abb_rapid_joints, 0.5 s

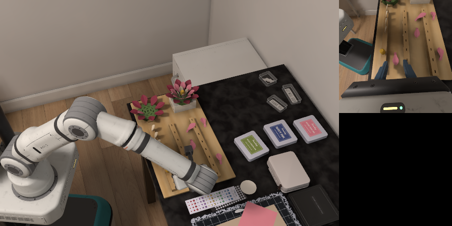R joints 11 39 84 29 83 41, 602 6 51, -28 55 -79, 89 46 1, 42. Torso joints 290. Base. Camera 642 -741 1258, -7 64 -76, 100 9 -2
MoveAbsJ [10.9,39.2,83.6,29.1,83.4,41.0], vmax, fine, tool0;
g_MoveTo 41.9;
Set_torso [289.9];
Set_base [0.0,0.0,0.0];

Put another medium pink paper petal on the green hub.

MoveAbsJ [10.7,39.5,84.5,29.7,82.5,41.8], vmax, fine, tool0;
g_MoveTo 35.9;
Set_base [-0.2,0.0,0.0];
